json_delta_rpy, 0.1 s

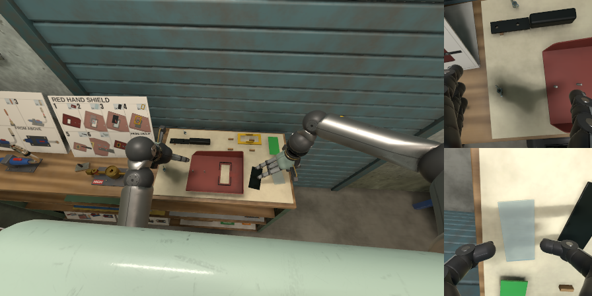R 474 -228 55, -1 3 -100, -19 98 3, 50, tips 0 -35 130, 23 103 129, 0 33 132, -23 101 131. L 464 249 154, 45 2 -89, -15 -98 -10, 126, tips 0 76 145, 23 -74 147, 0 -74 147, -23 -74 147. Base. Head 4 57. Camera 123 4 771, 54 4 -84, 8 -100 0

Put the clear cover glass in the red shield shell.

{"right": {"position": {"x": 2.9, "y": 1.7, "z": -10.8}, "rotation": {"roll": -0.2, "pitch": 0.0, "yaw": 0.0}}, "left": {"position": {"x": -0.1, "y": -0.3, "z": 0.1}}}
